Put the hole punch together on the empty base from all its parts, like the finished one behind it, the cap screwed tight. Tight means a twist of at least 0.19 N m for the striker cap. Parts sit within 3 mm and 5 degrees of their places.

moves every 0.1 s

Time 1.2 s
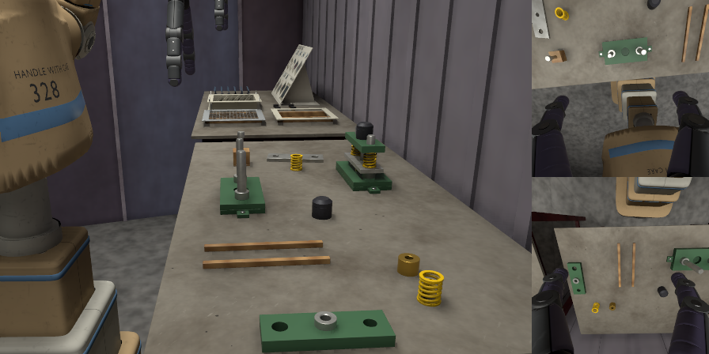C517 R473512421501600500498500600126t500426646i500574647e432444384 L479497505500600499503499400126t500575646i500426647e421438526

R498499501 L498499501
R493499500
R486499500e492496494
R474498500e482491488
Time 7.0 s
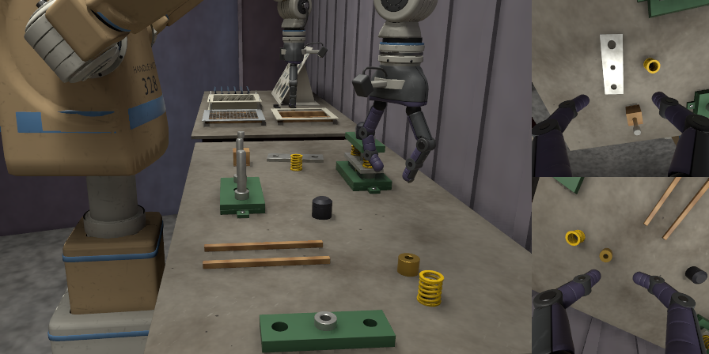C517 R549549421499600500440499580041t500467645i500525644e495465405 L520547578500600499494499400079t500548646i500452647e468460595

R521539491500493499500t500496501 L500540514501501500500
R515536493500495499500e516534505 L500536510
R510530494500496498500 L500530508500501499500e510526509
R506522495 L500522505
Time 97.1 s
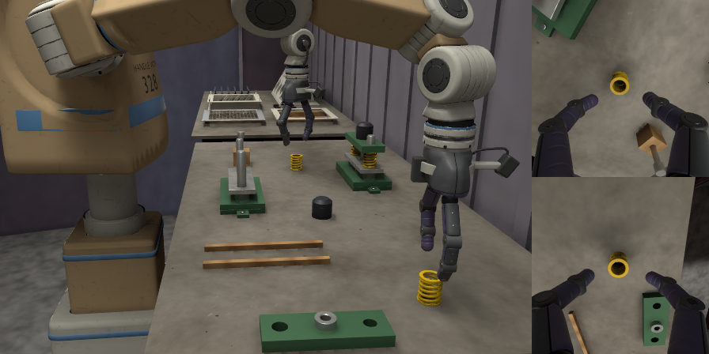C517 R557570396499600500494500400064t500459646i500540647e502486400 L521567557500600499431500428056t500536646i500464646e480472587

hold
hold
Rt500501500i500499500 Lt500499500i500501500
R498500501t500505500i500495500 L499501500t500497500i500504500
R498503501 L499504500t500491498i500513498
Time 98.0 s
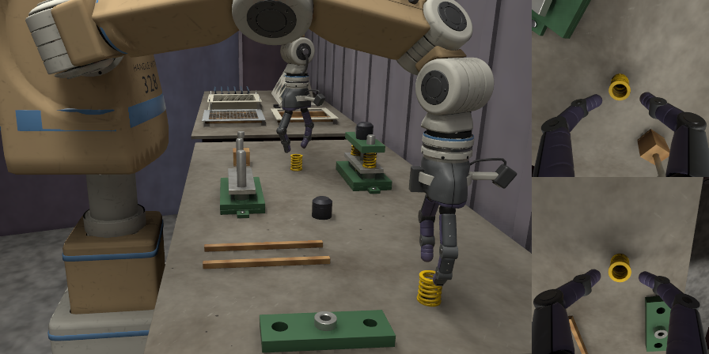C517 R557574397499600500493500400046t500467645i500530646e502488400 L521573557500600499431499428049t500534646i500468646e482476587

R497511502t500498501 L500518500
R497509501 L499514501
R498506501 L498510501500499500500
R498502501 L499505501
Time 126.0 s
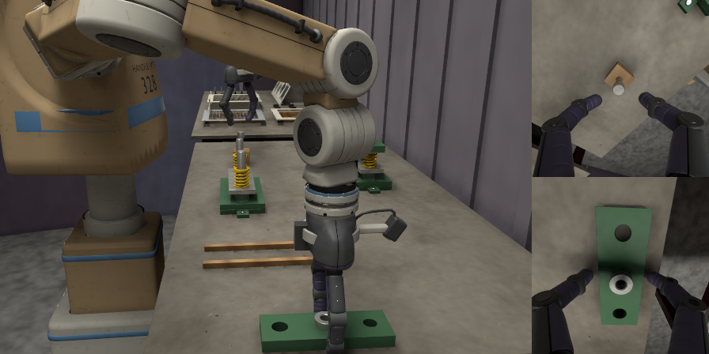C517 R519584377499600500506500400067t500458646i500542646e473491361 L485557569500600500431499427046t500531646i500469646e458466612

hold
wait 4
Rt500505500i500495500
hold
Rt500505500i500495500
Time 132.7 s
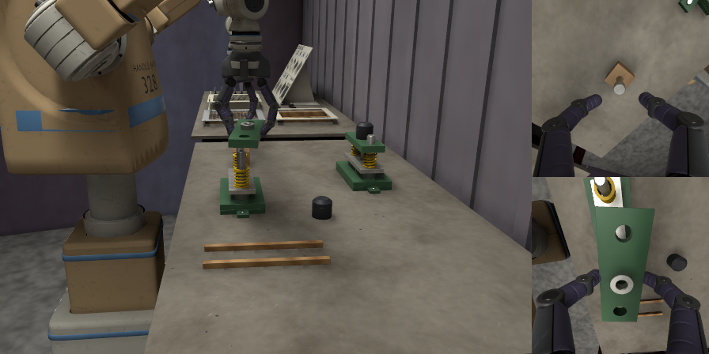C517 R491546487500600499600500494046t500470645i500533646e491456433 L485557569500600499431499427046t500531646i500469646e458466612

R488498534501488499500
R489501529500490500500
R491505522500493500500
R494506513501496500500
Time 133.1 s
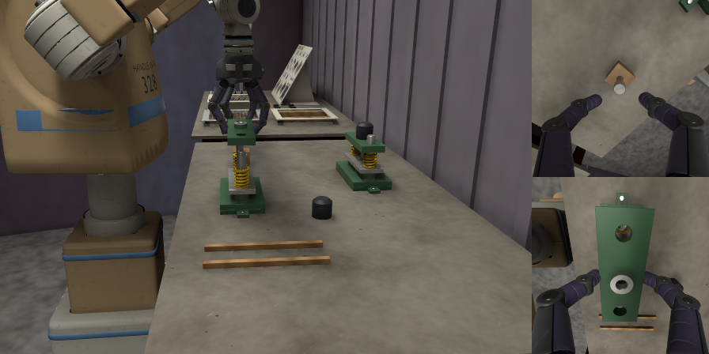C517 R487548498500600499600500507046t500470645i500533646e488458446 L485557570500600499431499427046t500531646i500469646e458466612

R497503506
R498499502
R499497500
hold
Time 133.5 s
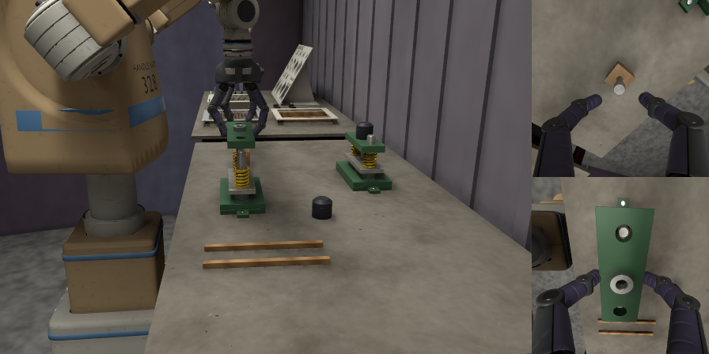C517 R487550500500600499600500508046t500470645i500533646e488459448 L485557569500600499431499427046t500531646i500469646e458466612

hold
hold
hold
R499496498
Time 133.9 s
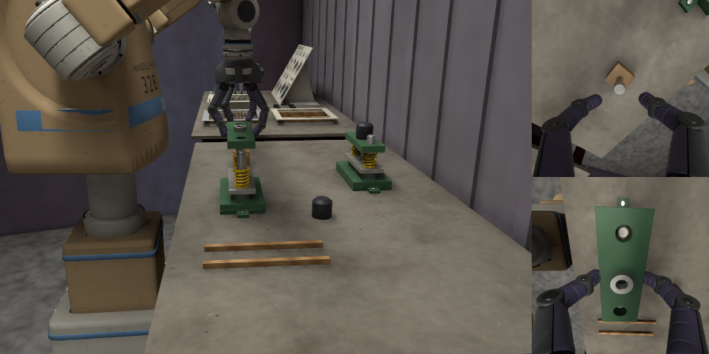C517 R487550500500600500600500508046t500470645i500533646e488459448 L485557569500600499431499427046t500531646i500469646e458466612

R499496497
R499496497
hold
hold
hold
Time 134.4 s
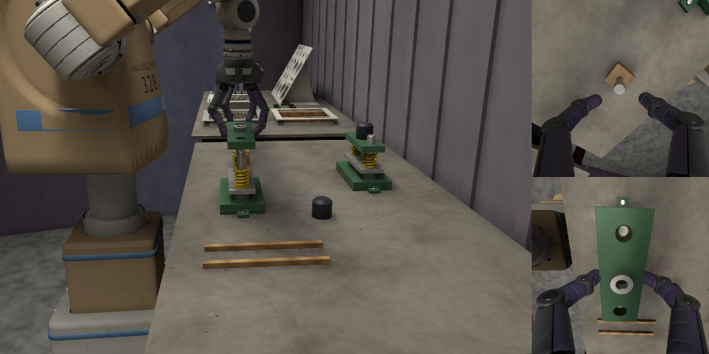C517 R487550499500600500600500508046t500470645i500533646e488459447 L485557569500600499431499427046t500531646i500469646e458466612

Re503505501
Re510515501
Re514522502
Re515526503
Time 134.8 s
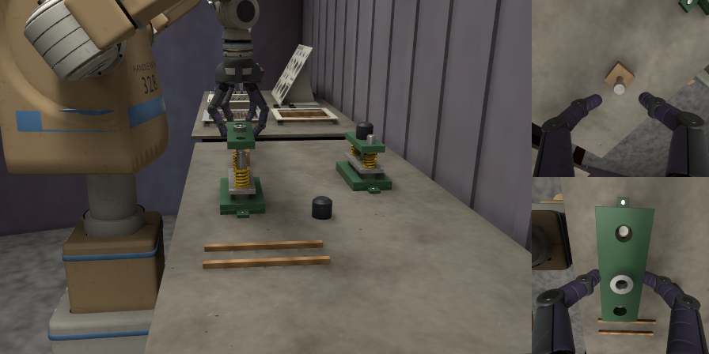C517 R487550499500600500600500508046t500469645i500533646e491463447 L485557569500600499431499427046t500531646i500469646e458466612

Re515529504
R498498498499500500500
R498499498498500499500e498500506
R498499499497500499500e494494508
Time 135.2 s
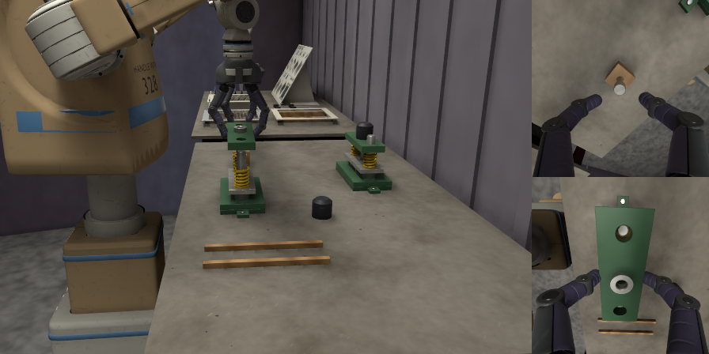C517 R487550499500600498600500508046t500470645i500533646e495471449 L485557569500600499431499427046t500531646i500469646e458466612

R498500499496500499500e492493509
R498501499496500499500e491494510
R499500499497500499500e492494509
R499499499498500499500
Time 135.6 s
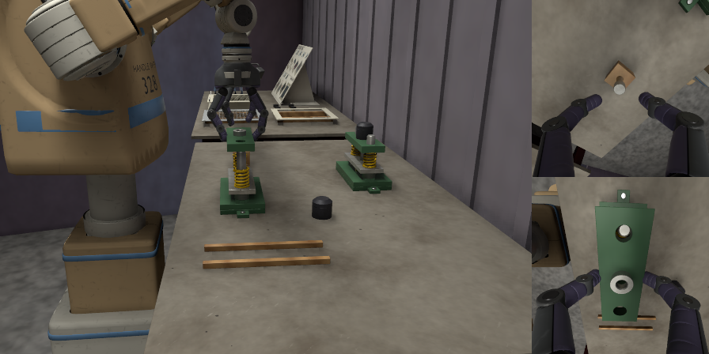C517 R487552499501600493600500508046t500470645i500533646e492469452 L485557570500600499431499427046t500531646i500469646e458466612

hold
hold
hold
hold
R499497499
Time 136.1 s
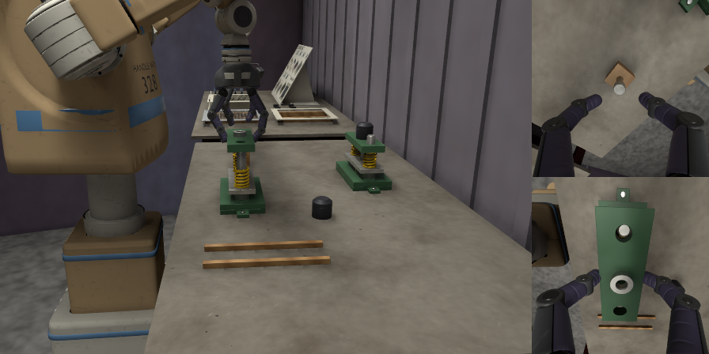C517 R487552499502600492600499508046t500470645i500533646e492468453 L485557569500600499431499427046t500531646i500469646e458466612

R499498499
R499499499
R499500499
R499501498
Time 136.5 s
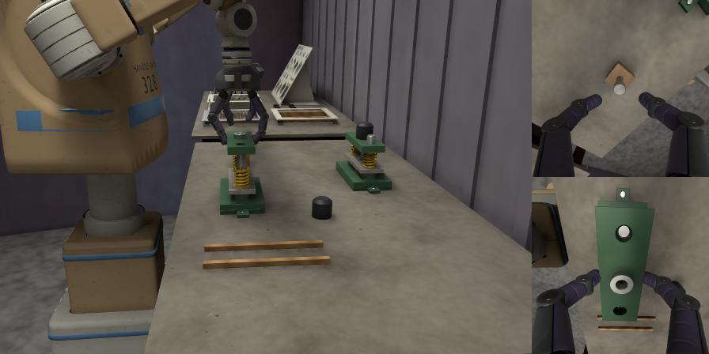C517 R487554499502600492600499508046t500470645i500533646e492469453 L485557569500600499431499427046t500531646i500469646e458466612

R499502498
R499502499
R499503499
R499502499
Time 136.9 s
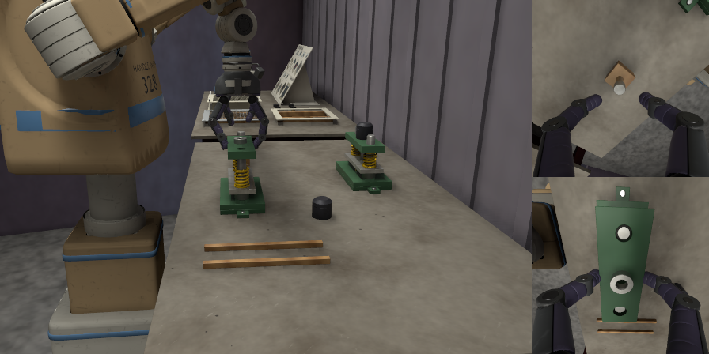C517 R487557499502600492600499508046t500470645i500533646e493471454 L485557569500600499431499427046t500531646i500469646e458466612

R499502498
R499502499
R499502499
R499502499
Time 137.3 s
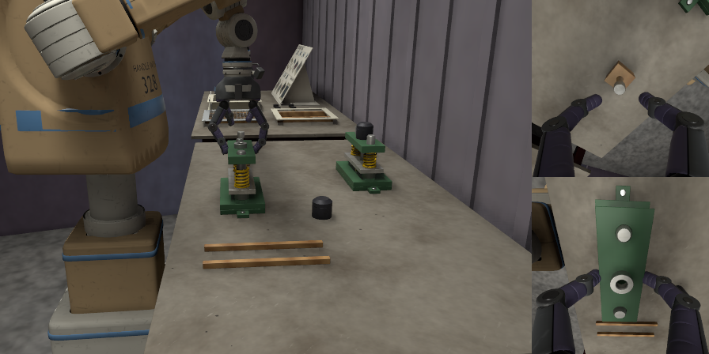C517 R487559499502600492600499508046t500469645i500533646e493472454 L485557569500600499431499427046t500531646i500469646e458466612

R499502498
R499502498
R499502499
R499502499
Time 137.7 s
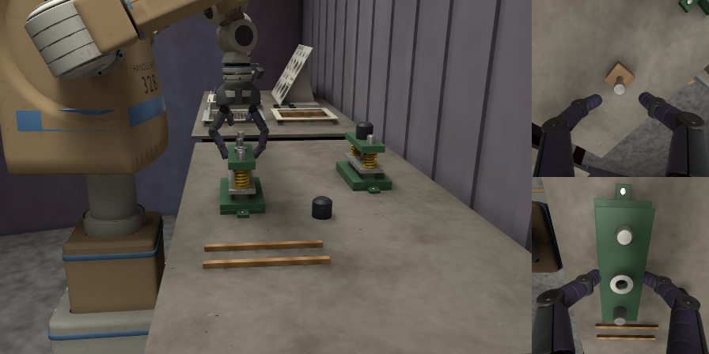C517 R487562499502600492600499508046t500469645i500533646e494474454 L485557570500600499431499427046t500531646i500469646e458466612

R499501499
R499501498
R499502498
hold
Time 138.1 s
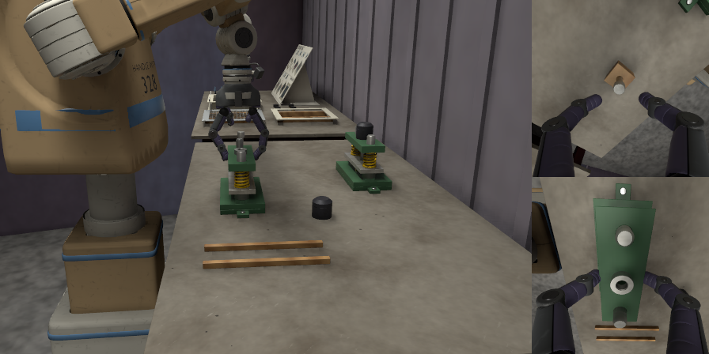C517 R487562499502600492600499508046t500470645i500533646e494475454 L484557569500600499431499427046t500531646i500469646e458466612

R499496499
hold
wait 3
R499500499t500522493i500468489
Rt500504499i500494499
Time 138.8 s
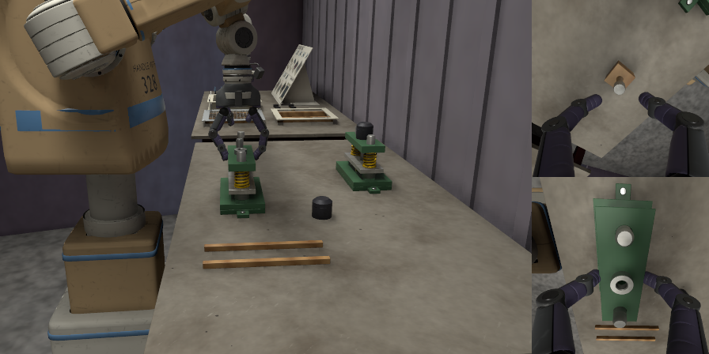C517 R487562499502600492600499508047t500469645i500533646e494474455 L485557569500600499431499427046t500531646i500469646e458466612

Rt500498500i500501500
Rt500496500i500503500
Rt500493500i500505500
Rt500493500i500506500
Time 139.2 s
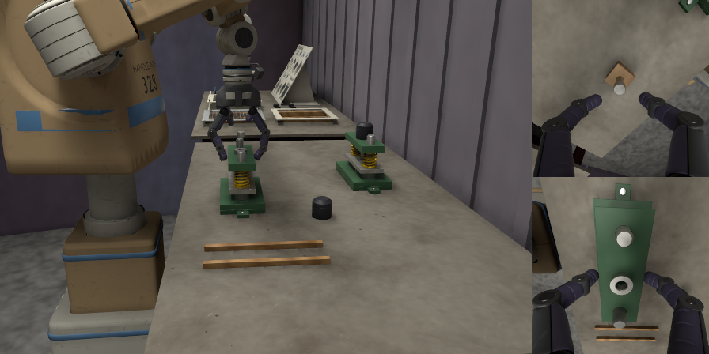C517 R487562499502600492600499508057t500463645i500537646e494475455 L485557570500600499431499427046t500531646i500469646e458466612

Ri500503501
Rt500498501
hold
Ri500499500
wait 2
R499493498501500500500
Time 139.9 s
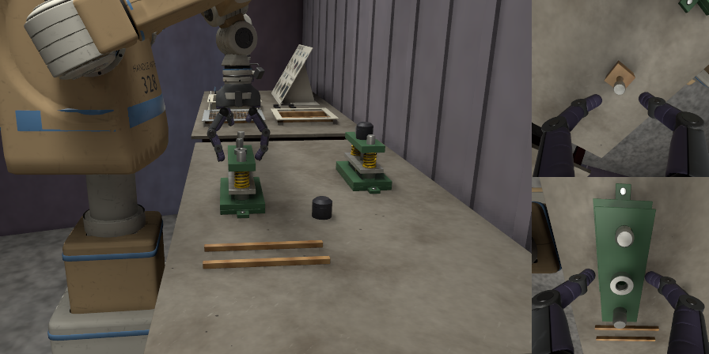C517 R487562499502600492600499508062t500460646i500539647e494475455 L485557569500600499431499427046t500531646i500469646e458466612

R500486498502501500500e498488493
R500475498504501501500e495476487
R501467498505503501500e492469482
R509471492504507501500
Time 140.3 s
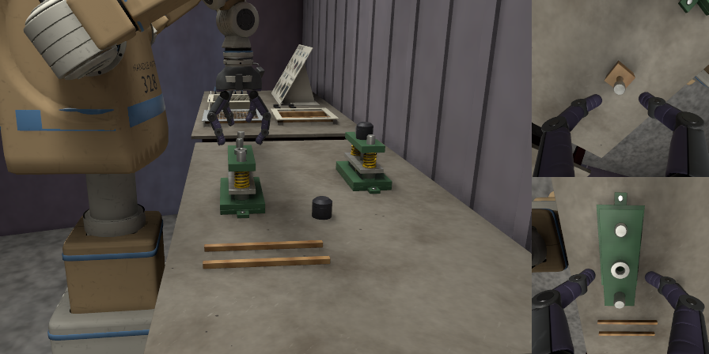C517 R488552499501600498600499505062t500460646i500539647e492466450 L485557569500600499431499427046t500531646i500469646e458466612

R519481486503511501500e500485477
R527491481502514501500e502490477
R529496478500516500500
R529498478500516500500
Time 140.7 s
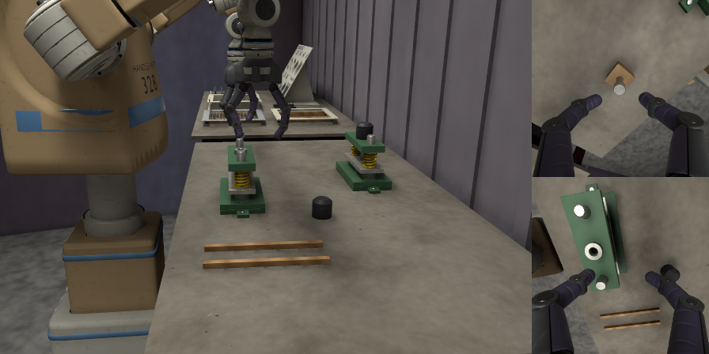C517 R499549491500600499599500485062t500460646i500539647e492461440 L485557569500600499431499427046t500531646i500469646e458466612

R530498478500517500500
R530499478500517500500
R530500478500516499500
R529502479500516499500
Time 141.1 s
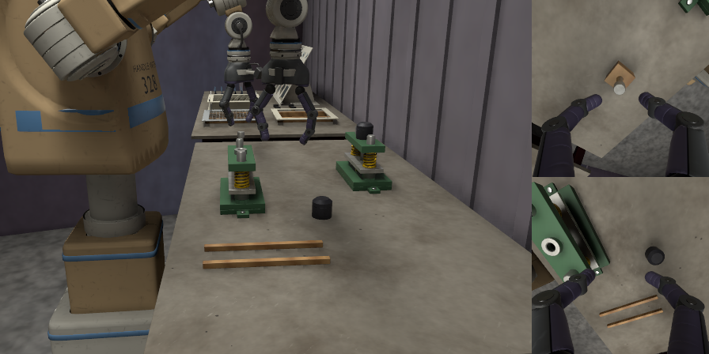C517 R511549483499600500593500462062t500460646i500539647e495463433 L485557569500600499431499427046t500531646i500469646e458466612

R527506481500516499500
R528512482500516500500
R528518482499516500500
R526523485500516499500
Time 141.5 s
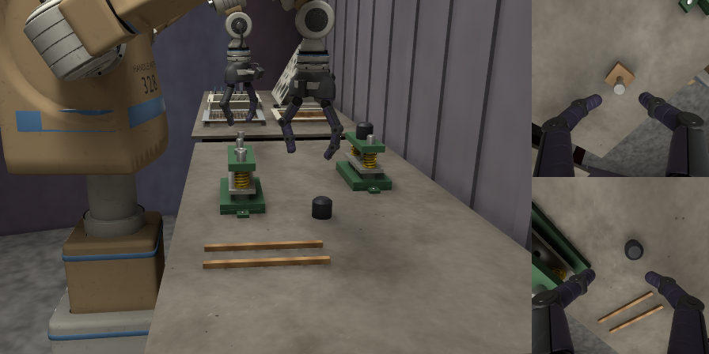C517 R523555476499600499581501442062t500460646i500539647e498468430 L485557569500600499431499427046t500531646i500469646e458466612

R521527489500515499500
R513529494500511499500
R505528497500506499500
R500521499
